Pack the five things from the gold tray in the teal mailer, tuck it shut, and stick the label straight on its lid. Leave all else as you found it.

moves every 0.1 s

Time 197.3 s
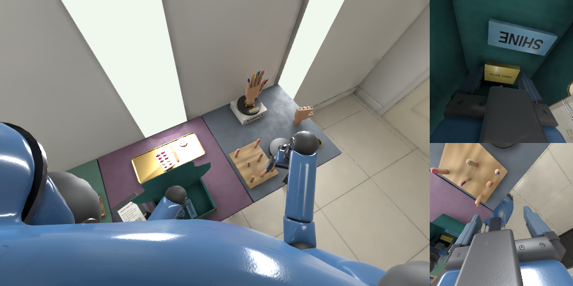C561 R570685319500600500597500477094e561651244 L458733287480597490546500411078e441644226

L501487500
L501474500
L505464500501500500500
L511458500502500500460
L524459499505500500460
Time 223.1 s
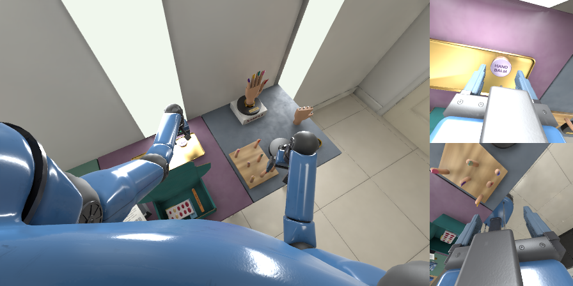C561 R570685319500600500597500477094e561651244 L461725379500600500589500546066e457639304

hold
L499509500
L499518500
L499519500
L500516500500500501483
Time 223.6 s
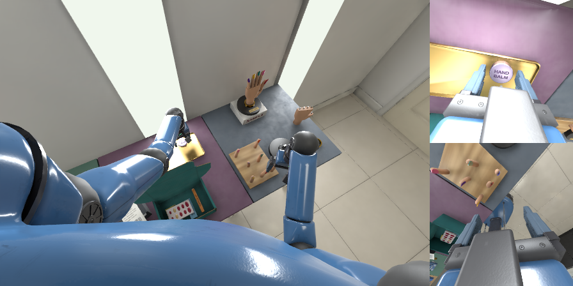C561 R570685319500600500597500477094e561651244 L461731379500600500589500546066e457637308

L500510500
hold
hold
hold
hold
hold
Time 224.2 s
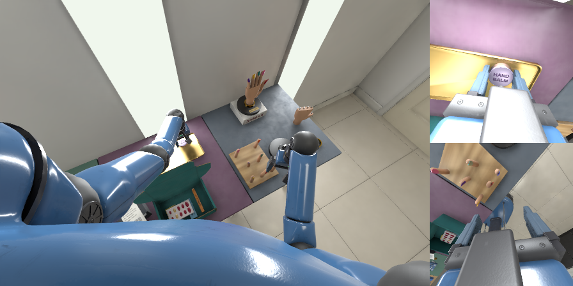C561 R570685319500600500597500477094e561651244 L461734379499600500589501546051e458635310

L500490501
L501478503499500499500
L504469508497500499500
L508462515496500499500
L513453524493500499500
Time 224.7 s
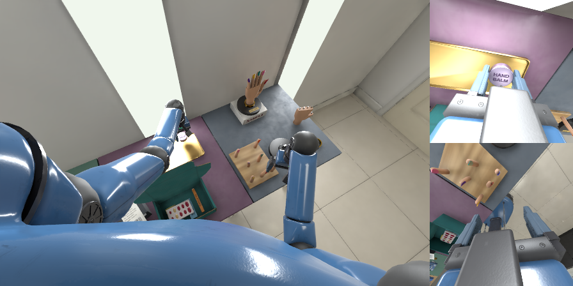C561 R570685319500600500597500477094e561651244 L463721383501600496589501546051e458635310

L518446531491499499500
L524443531492499499500
L528444524494500500500
L532449512498500501500
L534456500503499502500
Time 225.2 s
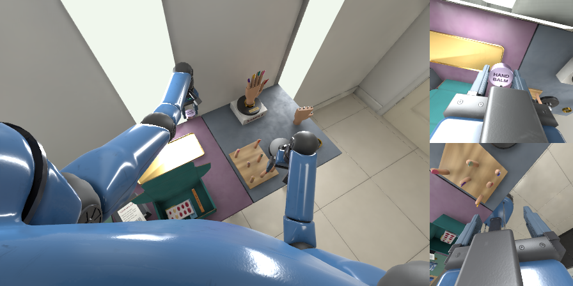C561 R570685319500600500597500477094e561651243 L476691396501599485588506546051e465619326

L534466487508499504500
L533473479510500504500
L535479471512500504500
L536483464514499504500
L536486456514499504500
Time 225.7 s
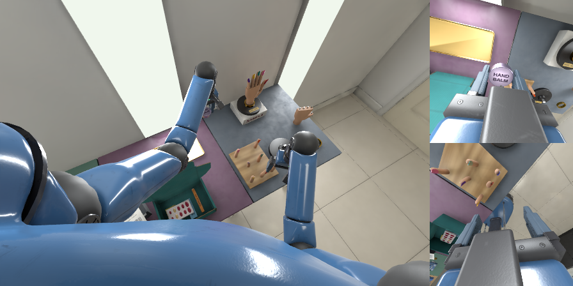C561 R570685319500600500597500477094e561651244 L496676384494600506587503548051e473635307

L534490447514500503500
L530495439513500501500
L523500433511500499500
L515505431508500498500
L506510430504500498500
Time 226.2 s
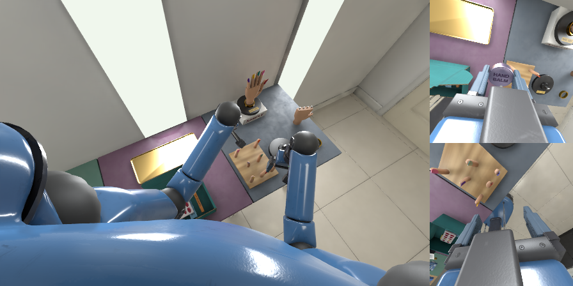C561 R570685319500600500597500477094e561651244 L511674351493596528587493548051e469648277

L497515430501500498500
L487519431498500498500
L478524434495501498500
L469530440493501497500
L461535446491502498500
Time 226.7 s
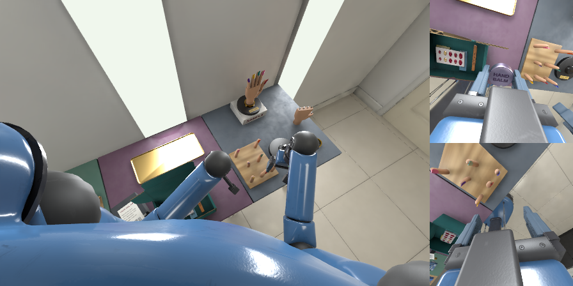C561 R570685319500600500597500477094e561651244 L503685315497597524587491548051e447651251

L455538453489502499500
L453539460489502499500
L453539467490502499500
L457535473491501499500
L468527480493501499500
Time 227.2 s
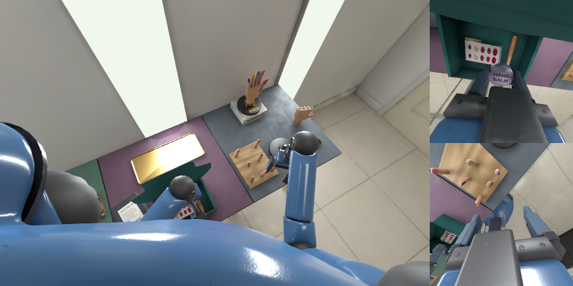C561 R571685319500600500597500477094e561651244 L480704295499600506589498546051e433643226

L479517487495501500500
L490508494
hold
hold
L500499501
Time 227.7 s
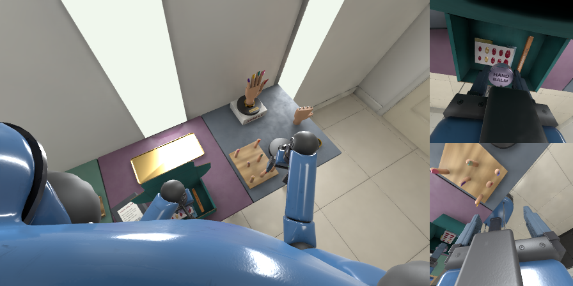C561 R570685319500600500597500477094e561651244 L472711291500600500589500545051e435641220

hold
hold
L500499501
hold
hold
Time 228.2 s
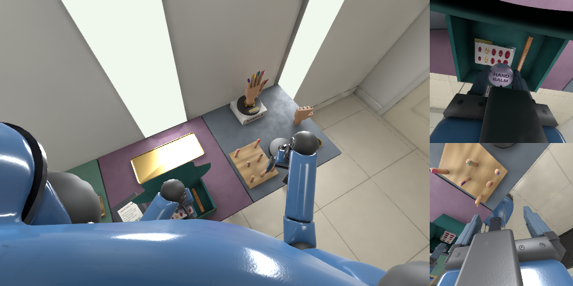C561 R570685319500600500597500477094e561651244 L472711291500600500589500545051e436641221

L500513501
L500527501500499500500
L500530500
L500527500
L500521500
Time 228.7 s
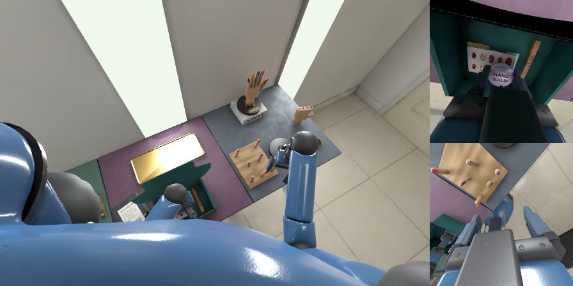C561 R570685319500600500597500477094e561651244 L472724291500600500589500546051e437643223

L500514500500500500510
L500507499
hold
hold
hold
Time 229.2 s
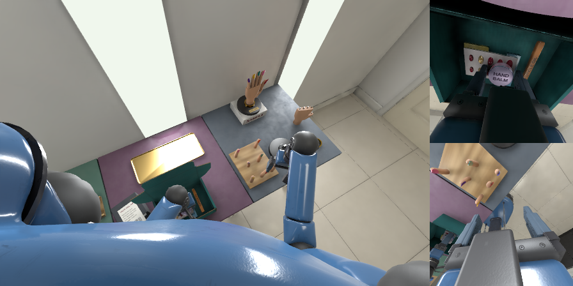C561 R570685319500600500597500477094e561651244 L472727291500600500589500546061e437643224

L500500500
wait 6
L500500499
hold
L500500500
hold
L500491500
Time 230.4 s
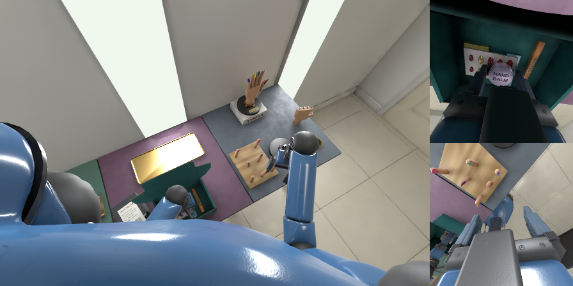C561 R570685319500600500597500477094e561651244 L472727291500600500589500546061e437643224

L500475500
L500459500501503499469
L500449500501508499500
L500455500502516500500
L501472502505525500500
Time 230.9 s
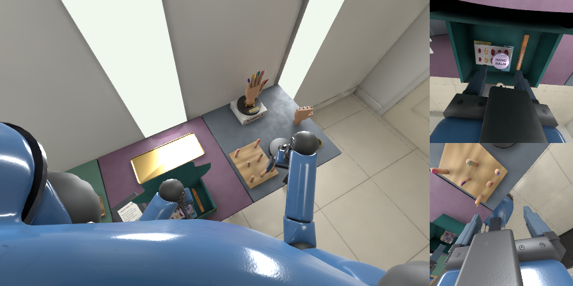C561 R570685319500600500597500477094e561651244 L472706291501600502594499534059e435641220

L501487502505527500500
L500495501504522500500
L500498501503514500500
hold
hold
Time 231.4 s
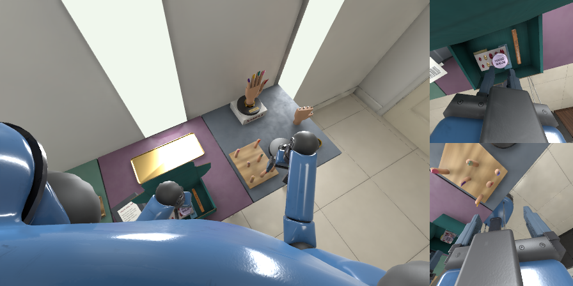C561 R570685319500600500597500477094e561651244 L472703292503600508600497501030e433639217

L500500500500500500500 B499499501
B495497507
B487494519
B478490532
B470485544
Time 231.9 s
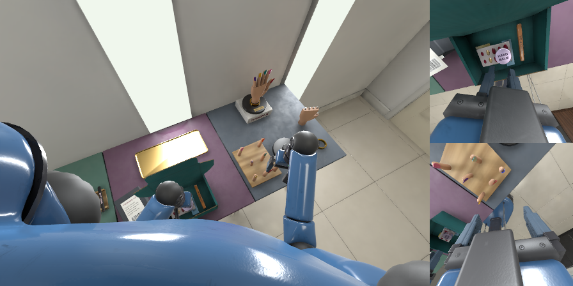C561 R570686318500600499597500477094e561651242 L472703291502600508600497501030e433639215

L500498495 B463481555
B458478563
B455476568
B454475572
B453475573
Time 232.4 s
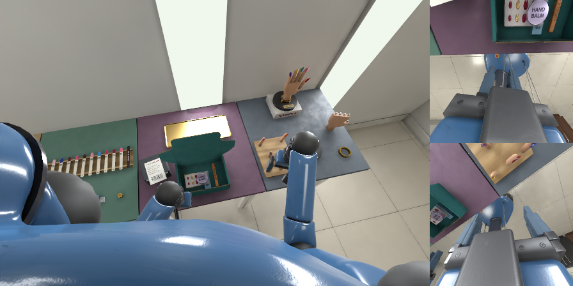C561 R571685320500600500597500477094e562651244 L473703292503600508600497501030e433639218

B455475571
B457477567
B461479560
B467483551
B474487540
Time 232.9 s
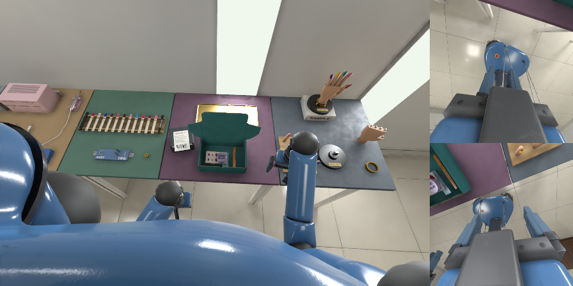C561 R571685320500600500597500477094e561651245 L473703293503600509600497501030e433639218

B482491528
B491496515
hold
hold
hold
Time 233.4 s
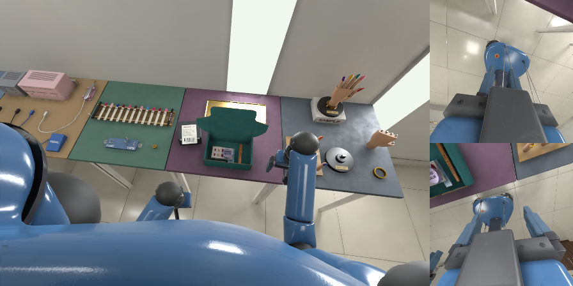C561 R570685319500600500597500477094e561651244 L472703292503600508600497501030e432639217

hold
hold
hold
hold
hold
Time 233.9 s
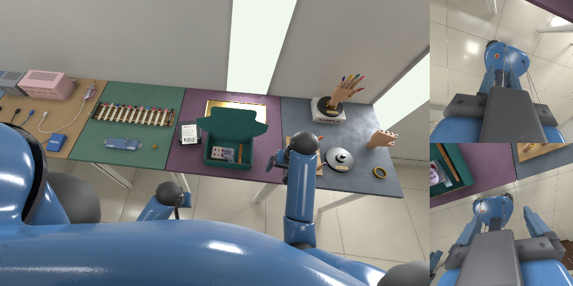C561 R570685320500600500597500477094e561651245 L472703292502600508600497501030e432639218

hold
hold
R500505500e500505500 L500505500e500505500
R500513499e500513500 L500513499e500513500
R500520499e500519499 L500520499e500519500
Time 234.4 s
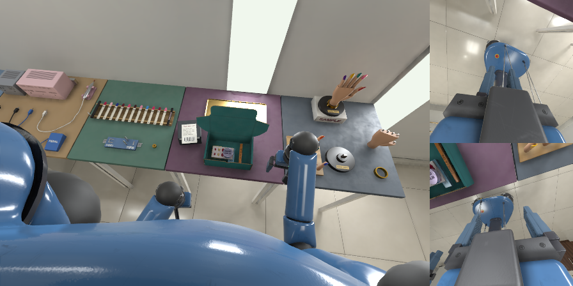C561 R570686319500600500597500477094e561651244 L472703292503600508600497501030e433639217

R500523500e500521499 L500523500e500521500
R500524501e500521499 L500523501e500521500
R500520500e500520500 L500520501e500520500
R500513500e500519502 L500514500e500519500
R500505500e500511502 Le499511500
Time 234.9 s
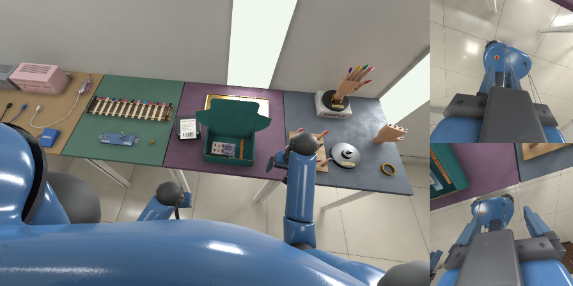C561 R570686319500600500597500477094e561652244 L472704292503600508600497501030e433640217

hold
hold
hold
hold
R501499507501494502460 L500488503500501500500
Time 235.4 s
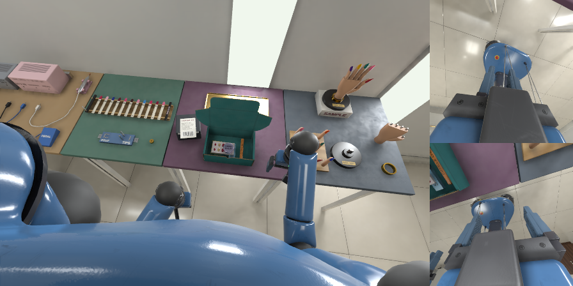C561 R570685320500600500598500478094e561651244 L472702292502600508600498500030e432639217

R501498516502487505460 L499477508500503499500
R502497524502481508460 L498478521500508497500
R503496530504476510460 L496483536501514496500
R503496534506474510460 L495486550502519494500
R502495535507473510467 L494489560503523493500
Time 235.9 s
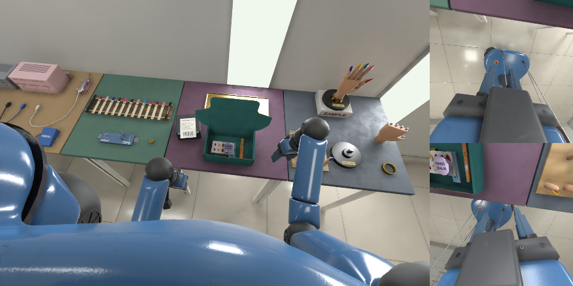C561 R571683335482598504596517521052e565649257 L470692311513599509596489476030e448645225

R501494535507473510500 L493489568504527492500
R501494534508473510500 L493489573505530491500
R501493533510474510500 L494489575507531490500
R501493533511474510500 L496488574508531490500
R500493532512474509500 L499486570509532490500
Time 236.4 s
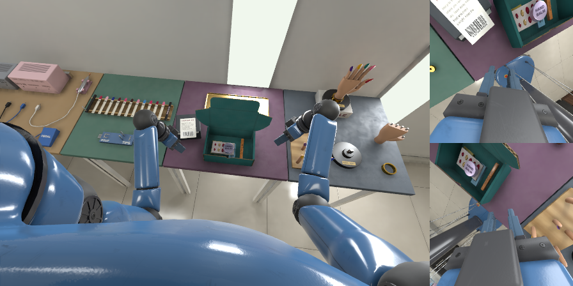C561 R572680354461592506568525569030e572641273 L468685351536593506564480426030e454651266

R499492531514475509500 L503485567510532489500
R498492531515476510500 L508485560511531488500
R498492530515476510500 L513485553512530488500
R497492528515477509500 L520485544512529488500
R497492526515480508500 L525485536512528488500
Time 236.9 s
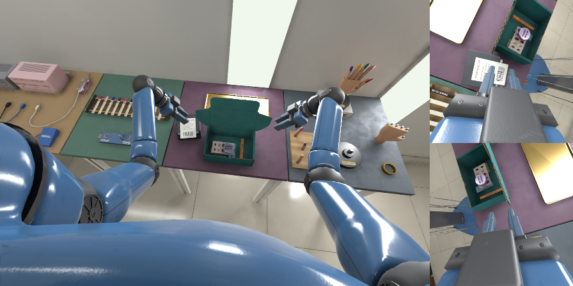C561 R571676371441581507526510596030e579630289 L475677381557582496507490401030e450640302

R497494520513485506500 L523488526511522490500
R498496513509489504500 L518491516508515492500
R499497506505495502500 L510495507504507496500
L503498501502502499500
hold
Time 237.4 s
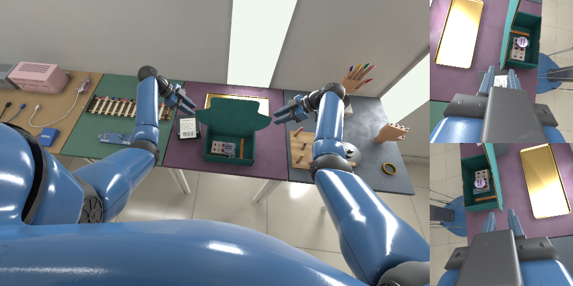C561 R570674376436576508513500599030e581623296 L481674387564577492487500401030e450633312

hold
R491509500 L507510498
R482518500500499500476 L515519497500499500476
R481521501 L517521497
R484518502 L515518497
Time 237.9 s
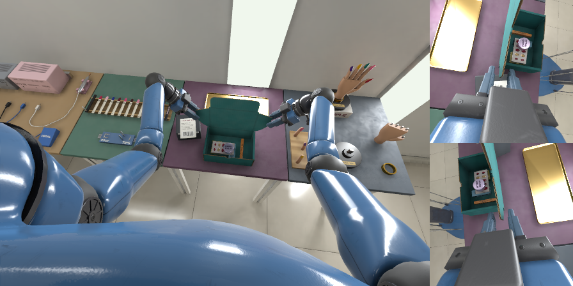C561 R563681376436576508512500599030e579624296 L487681386564577492488500401026e452635311

R490511500500501500500 L510510498
R497504499500502499500 L503503499500499500500
R500500499500502499500 L500500499500498500500
R499500498500503500500 L500500498500497500500
R499500497500506500500 L500500497500494500497
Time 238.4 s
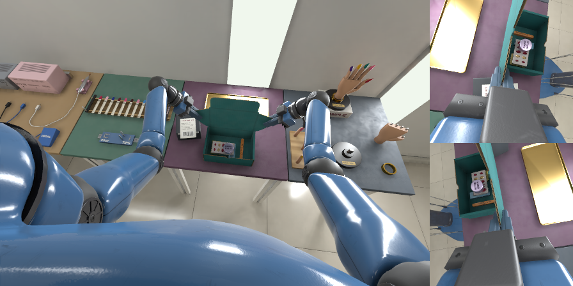C561 R562683376437577510516500599007e577626294 L488683386564577494491500400006e453636309

R499500496500510500497 L500500496500490500500
R498500494500517500500 L501501493500483500500
R496500492500523500500 L501501491500477500500
R495500490500525500504 L502500489500475500500
R494500491500525499500 L503500490500475500500
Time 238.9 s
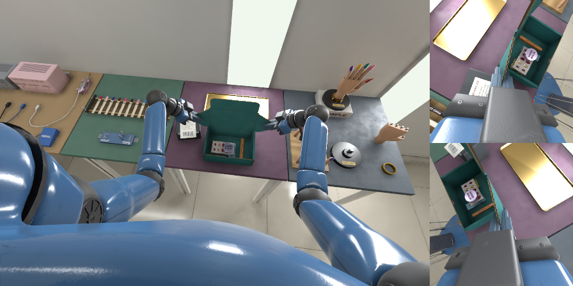C561 R560683372445576533552500585006e572639278 L488683381562576519529500404006e454645293

R493500493500525499500 L505500491500475500500
R492500494500525500500 L506500492500475500500
R492500494500525500500 L506500492500475500500
R491499494500525500500 L507500492500475500500
R491499495500524500500 L508500493500475500500
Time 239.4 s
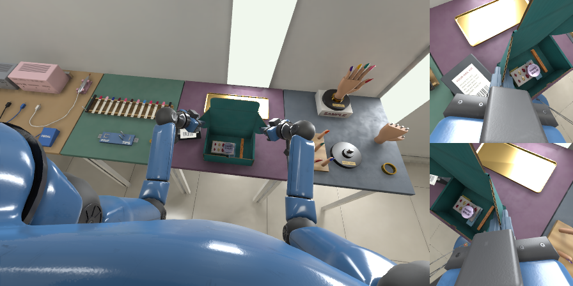C561 R557683368467577555586500551007e564648259 L491683377546576546571500429006e456650273

R490499496500524500500 L508500493500476500500
R490500497501525500500 L508501494500476500500
R490501497502525500500 L509501495501475500500
R490502496505524501500 L508503494504476499500
R490504495509522500500 L508504492508478497500
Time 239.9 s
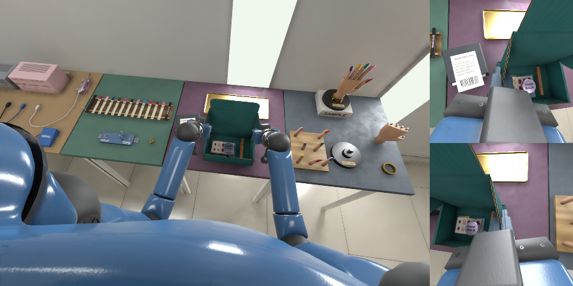C561 R552684366493574566599499511007e559650248 L495684374523574563594501465006e456651262

R491506492513520500500 L507507490512480496500
R492508491516517501500 L505508489516482496500
R495510490520510500500 L502511488520490496500
R498511489522504498500 L499512489522497496500
R499510490519501498500 L499511490518500497500
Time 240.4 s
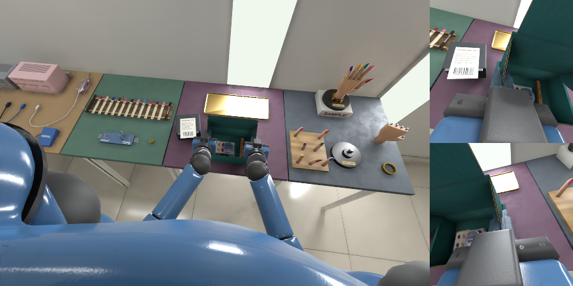C561 R549689361513545588599501486007e560652233 L497689368510544589599499490006e450651249

R499509493515500498500 L499510493514500498500
R499508495513501498500 L499509495513500499500
R500508496512501498500 L499509496512500499500
R500507497511500498500 L499508496511499498500
R500507497510500499500 L499507496510499499500
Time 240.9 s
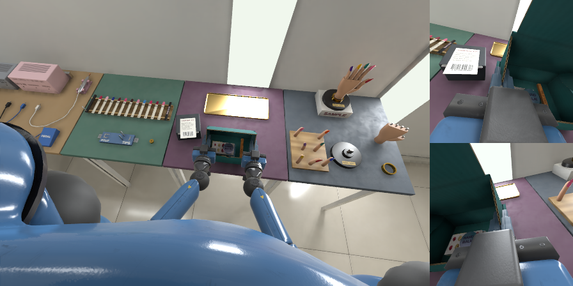C561 R548694358513523596599501486007e561651230 L497694365511522597599498489006e447651247

R500506497509501499500 L499506497509500499500
R500504498507500499500 L500504498507500499500
R500501499504500500500 L501502499504500499500
R500500500
hold
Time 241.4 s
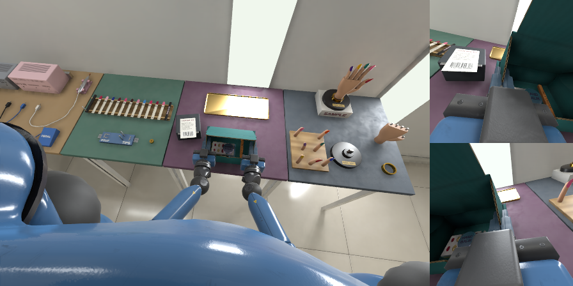C561 R548695357514514598599501486007e561652231 L497695364511514598599498489006e448651248

hold
hold
hold
R500498500
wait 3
R500499500500500500514
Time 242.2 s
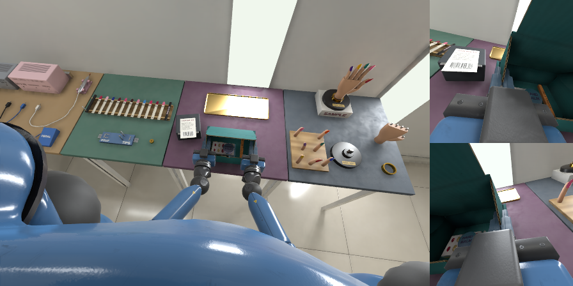C561 R548695357514514598599501486007e561652231 L497695364511514598599498489006e448651249

hold
hold
hold
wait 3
R500500499
R499499492
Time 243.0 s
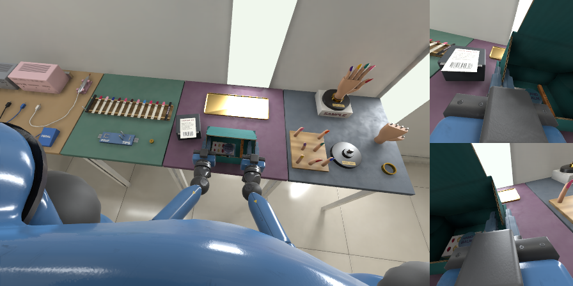C561 R548695357514514598599501486021e561652231 L497695364512514598599498489006e448651249

R497497478
R496494469500500499500
R496490468498500497500
R498485474496499494528
R500480482492498490500
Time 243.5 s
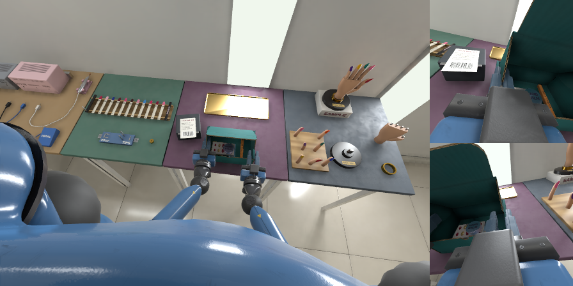C561 R546690343514517598599496487021e566650218 L497695364512514598599498489006e448651249

R501476488490497488500
R501475491489497487500
R501475493488496486500
R500474494487495485500
R499473495486494484500
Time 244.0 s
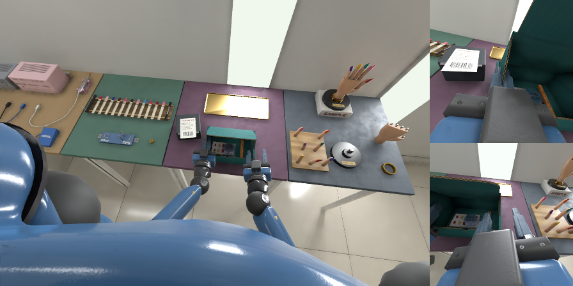C561 R547676338514535593595469497049e570648210 L497695364512514598599498489006e448651249

R497472498484491482500
R495471501483489481500
R490471505480486479500
R486472510477483477500
R482476516477480477500
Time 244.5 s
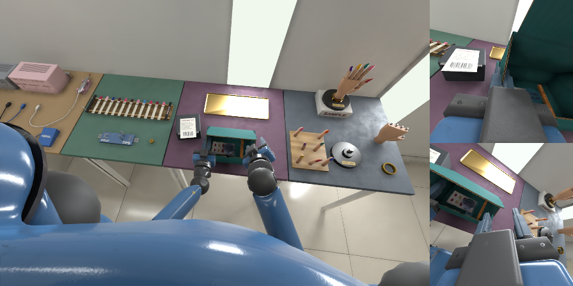C561 R543660339512561578574442534049e564651223 L497695364512514598599498489006e448651249

R479481522477477479500
R476487528476476481500
R474492530477475483500
R475499527480477486500
R479506522484480490500
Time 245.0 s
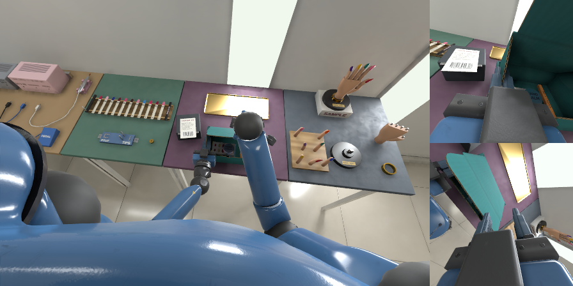C561 R529654353507586551527449582049e549647260 L497695364512514598599498489006e448651248

R486513511490486494500
R492518500495492497500
R496517493498496499500
R498514490
R499516488
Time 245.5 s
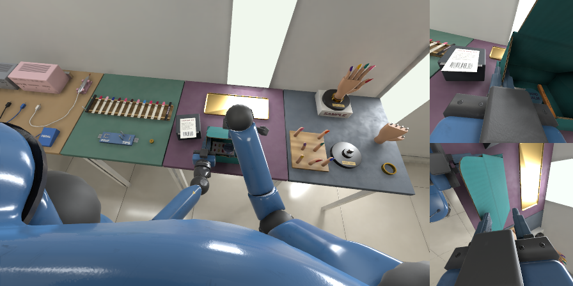C561 R525662354506590543511457590048e548646263 L497695364512514598599498489006e448651249

R499521488
R499526490
R499528494
R500527500499500500500
R501525505497500501500
